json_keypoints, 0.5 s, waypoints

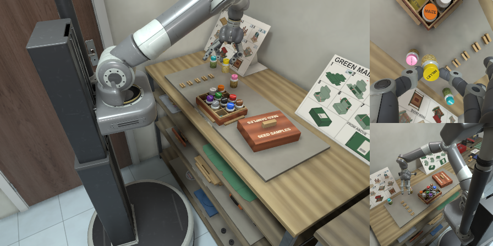R 585 295 1025, -9 6 -99, -84 53 11, 26, tips 0 -26 175, 30 105 171, 0 23 177, -30 104 172. Base. Camera 81 -791 1633, 19 73 -65, 96 -27 -3
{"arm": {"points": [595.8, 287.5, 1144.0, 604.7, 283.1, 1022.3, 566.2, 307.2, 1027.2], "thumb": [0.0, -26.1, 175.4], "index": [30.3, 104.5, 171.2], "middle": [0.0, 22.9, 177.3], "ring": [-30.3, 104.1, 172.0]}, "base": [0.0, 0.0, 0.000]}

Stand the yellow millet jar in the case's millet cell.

{"arm": {"points": [557.8, 179.4, 1143.5, 559.8, 178.8, 1022.5, 533.8, 195.0, 1026.0], "thumb": [0.0, -14.5, 171.5], "index": [30.3, 95.3, 176.0], "middle": [0.0, 5.9, 171.4], "ring": [-30.3, 97.5, 175.6]}}
